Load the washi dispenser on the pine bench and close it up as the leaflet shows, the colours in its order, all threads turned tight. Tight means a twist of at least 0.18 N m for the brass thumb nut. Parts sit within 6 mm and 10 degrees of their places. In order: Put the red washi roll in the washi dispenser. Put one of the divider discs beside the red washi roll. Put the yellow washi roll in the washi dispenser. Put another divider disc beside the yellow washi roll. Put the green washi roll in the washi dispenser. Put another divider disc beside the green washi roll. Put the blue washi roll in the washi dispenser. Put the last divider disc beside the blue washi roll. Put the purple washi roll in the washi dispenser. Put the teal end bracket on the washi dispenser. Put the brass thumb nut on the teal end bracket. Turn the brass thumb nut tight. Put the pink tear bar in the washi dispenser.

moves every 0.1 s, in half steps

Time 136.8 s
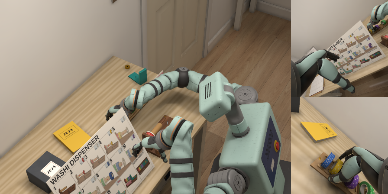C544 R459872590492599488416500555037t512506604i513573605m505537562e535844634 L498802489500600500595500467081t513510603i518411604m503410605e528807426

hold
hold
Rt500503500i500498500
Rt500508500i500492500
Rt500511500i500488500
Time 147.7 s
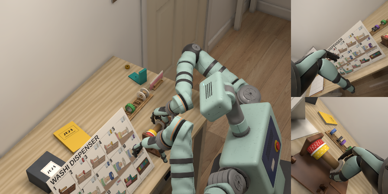C544 R508863580500600500416500555028t512511604i513568605m505537554e545815639 L498802489500600500595500467081t513510603i518411604m503410605e528807426

R491498483
R482496469
R475496460
R477498459
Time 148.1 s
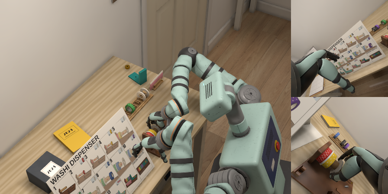C544 R503863572500600500417500555028t512511604i513568605m505537554e541814633 L498802489500600500595500467081t513510603i518411604m503410605e528807426

R482498469
R493496484
R500496496
Re494516500
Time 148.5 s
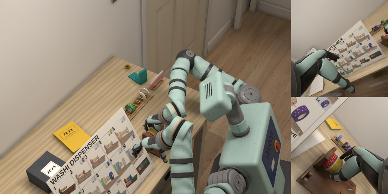C544 R501863569500600500417500555028t512511604i513568605m505537554e538814628 L498802489500600500595500467081t513510603i518411604m503410605e528807426

hold
hold
Rt501511499i501489499m500501499
R504494502t500504500i500496500m500500499
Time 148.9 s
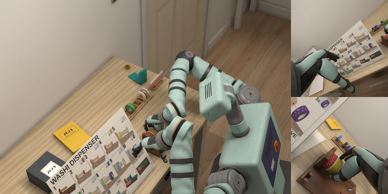C544 R501863569500600500416500555029t512511604i513568606m505538553e538815628 L498802489500600500595500467081t513510603i518411604m503410605e528807426

Rt500499500i500501500m500499500
R502492502t500499500i500501500m500499501
R502482500t500498500i500502500
R502468502t500498500i500502500
